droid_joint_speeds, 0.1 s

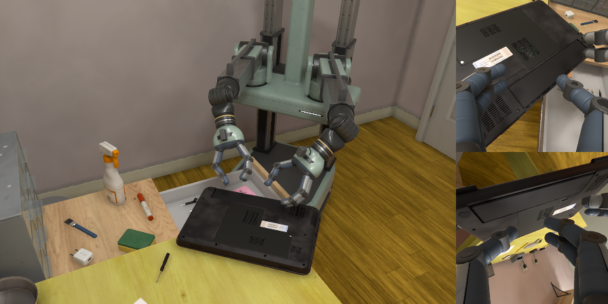R joints -16 98 267 22 -55 -90, 843 135 330, 57 49 -67, -31 87 37, 35, tips 0 -28 146, 12 24 147, -12 24 147. L joints 18 97 248 44 -69 38, 831 262 318, 62 -48 -62, -52 -84 13, 65, tips 0 42 145, 12 -41 147, -12 -41 147. Torso joints 373. Camera 1652 529 1000, -74 -38 -55, -46 89 1

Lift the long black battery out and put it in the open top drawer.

[0.00, 0.00, 0.000, 0.00, 0.00, 0.00, 0.20, 0.000, -0.127, -0.002, 0.000, 0.135, 0.003, 0.000, 0.151, -0.002, 0.00, 0.00, 0.000, 0.00, 0.00, 0.00, 0.48, 0.000, 0.000, 0.000, 0.000, 0.000, 0.000, 0.000, 0.000, 0.000, 0.000]
